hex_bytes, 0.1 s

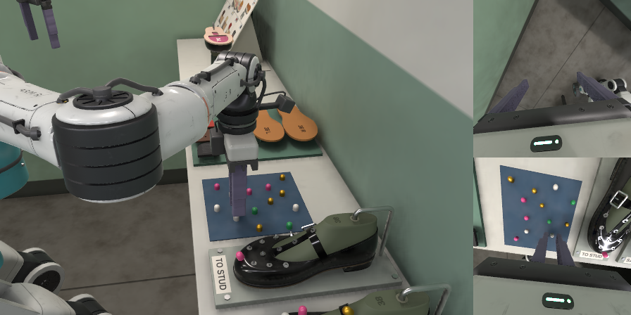R 1 482 580, 0 100 0, 16 0 -99, 21. L -621 383 1285, 0 100 0, 77 0 -64, 128. Camera 522, 0 55 84, 100 0 0

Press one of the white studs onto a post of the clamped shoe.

800807846800800800D60800800800800800800000
